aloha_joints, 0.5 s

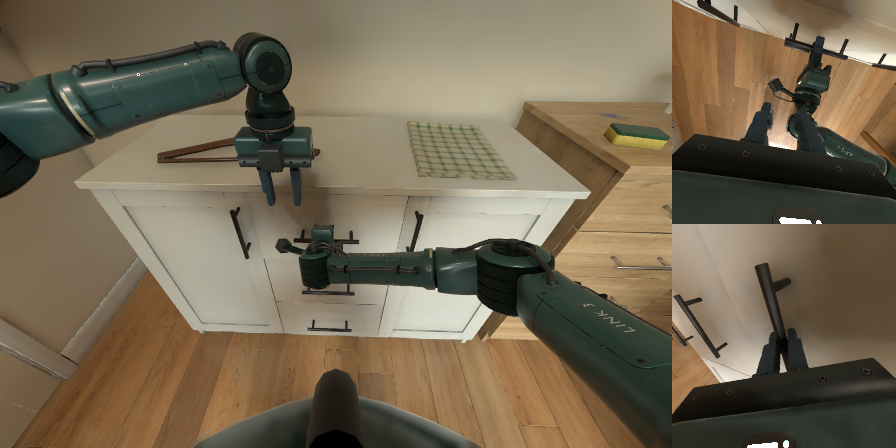R joints 66 5 -100 76 7 -72 8, 602 25 671, 86 -5 -51, 51 -2 86, 12. L joints 101 25 -89 85 99 -96 59, 499 92 880, 1 -1 -100, -2 -100 1, 36. Torso joints 221. Base. Head 0 41. Camera 113 0 1156, 75 0 -66, 0 -100 0
[1.765, 0.440, -1.557, 1.482, 1.736, -1.673, 1.031, 0.33, 1.160, 0.090, -1.741, 1.320, 0.120, -1.258, 0.145, 0.11, 0.221, 0.000, 0.000, 0.000, 0.000, 0.721]

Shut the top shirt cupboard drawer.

[1.765, 0.440, -1.557, 1.481, 1.736, -1.673, 1.030, 0.33, 1.160, 0.080, -1.735, 1.280, 0.122, -1.229, 0.135, 0.00, 0.220, 0.000, 0.000, 0.000, -0.001, 0.721]
